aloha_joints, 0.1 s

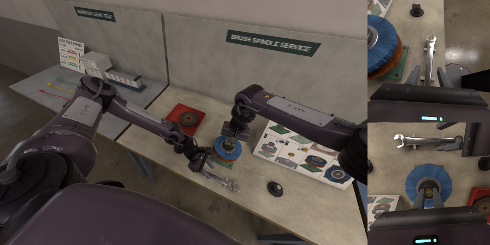R joints 89 4 -107 64 -74 6 146, 542 -3 136, 0 0 -100, -8 100 0, 20. L joints 79 43 -124 103 -16 8 -126, 402 35 54, 0 -67 -74, -100 -1 0, 44. Torso joints 866. Base. Camera 126 37 712, 57 29 -77, 45 -89 0
[1.375, 0.754, -2.169, 1.795, -0.273, 0.141, -2.202, 0.40, 1.553, 0.069, -1.863, 1.110, -1.297, 0.113, 2.548, 0.18, 0.866, 0.000, 0.000, 0.000]

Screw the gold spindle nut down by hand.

[1.352, 0.731, -2.167, 1.769, -0.260, 0.137, -2.205, 0.40, 1.553, 0.069, -1.861, 1.109, -1.299, 0.112, 2.555, 0.29, 0.866, 0.000, 0.000, 0.000]
